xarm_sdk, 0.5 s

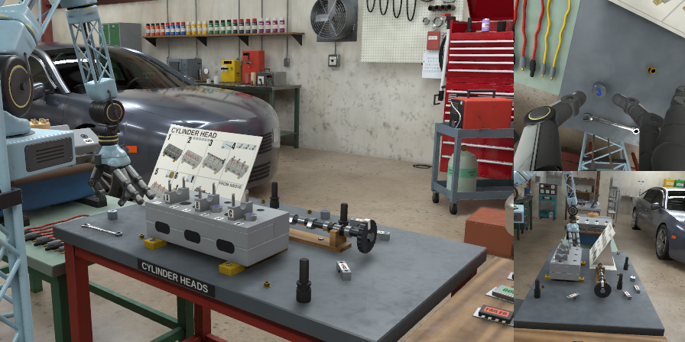R 551 89 68, 0 0 -100, 4 -100 0, 46, tips 0 -36 176, 30 125 157, 0 34 178, -30 125 157. Camera -809 -1011 524, 89 39 -21, 40 -92 0
arm.set_servo_cartesian([550.9, 89.1, 68.1, 180.0, -0.2, 2.2])
arm.set_gripper_position(258)
arm.move_thumb(0.0, -35.8, 176.0)
arm.move_index(30.3, 125.0, 156.7)
arm.move_middle(0.0, 33.7, 177.9)
arm.move_ring(-30.3, 125.0, 156.8)

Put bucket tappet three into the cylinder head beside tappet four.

arm.set_servo_cartesian([549.4, 90.2, 37.4, 180.0, -0.2, 2.2])
arm.set_gripper_position(256)
arm.move_thumb(0.0, -36.4, 175.9)
arm.move_index(30.3, 125.0, 156.9)
arm.move_middle(0.0, 33.8, 177.9)
arm.move_ring(-30.3, 125.0, 156.9)
